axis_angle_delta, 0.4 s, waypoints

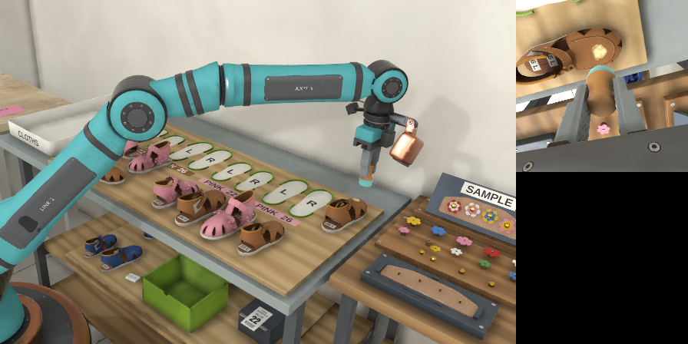R 825 -558 145, 0 0 -100, 100 6 0, 24. Base. Camera -169 -1122 675, 65 61 -45, 71 -71 7

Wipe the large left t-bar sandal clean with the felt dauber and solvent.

position: -0.1 1.2 -3.1; rotation: 0.07 -0.69 0.72 0.7; gripper: 0.0
base: 0.0 0.0 0.0
